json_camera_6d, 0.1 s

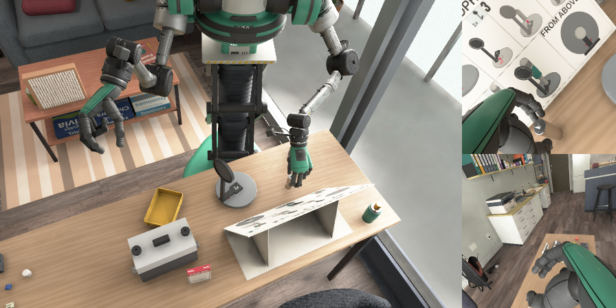R -275 -21 765, 31 94 14, -89 34 -31, 27, tips 15 26 125, 24 67 126, 7 68 126, -10 40 66, -21 39 59. L 224 87 1249, -4 60 80, -15 -80 58, 35, tips 15 -22 124, 23 -72 125, 6 -73 125, -10 -40 66, -21 -39 60. Base. Camera 1109, 4 -59 -80
{"right": {"position": [-0.275, -0.021, 0.765], "rotation": [0.336, 0.026, -0.941, -0.889, 0.337, -0.308], "gripper": 0.027, "thumb": [0.015, 0.026, 0.125], "index": [0.024, 0.067, 0.126], "middle": [0.007, 0.068, 0.126], "ring": [-0.010, 0.040, 0.066], "little": [-0.021, 0.039, 0.059]}, "left": {"position": [0.224, 0.087, 1.249], "rotation": [-0.987, 0.096, -0.126, -0.152, -0.798, 0.584], "gripper": 0.035, "thumb": [0.015, -0.022, 0.124], "index": [0.023, -0.072, 0.125], "middle": [0.006, -0.073, 0.125], "ring": [-0.010, -0.040, 0.066], "little": [-0.021, -0.039, 0.060]}, "base": [0.000, 0.000, 0.000]}

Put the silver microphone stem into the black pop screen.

{"right": {"position": [-0.275, -0.021, 0.765], "rotation": [0.336, 0.026, -0.941, -0.889, 0.337, -0.308], "gripper": 0.028, "thumb": [0.015, 0.026, 0.124], "index": [0.024, 0.067, 0.126], "middle": [0.007, 0.069, 0.125], "ring": [-0.010, 0.040, 0.066], "little": [-0.021, 0.039, 0.059]}, "left": {"position": [0.223, 0.089, 1.252], "rotation": [-0.987, 0.096, -0.127, -0.153, -0.797, 0.585], "gripper": 0.038, "thumb": [0.015, -0.020, 0.125], "index": [0.023, -0.073, 0.125], "middle": [0.006, -0.073, 0.126], "ring": [-0.010, -0.041, 0.066], "little": [-0.021, -0.040, 0.060]}, "base": [0.000, 0.000, 0.000]}
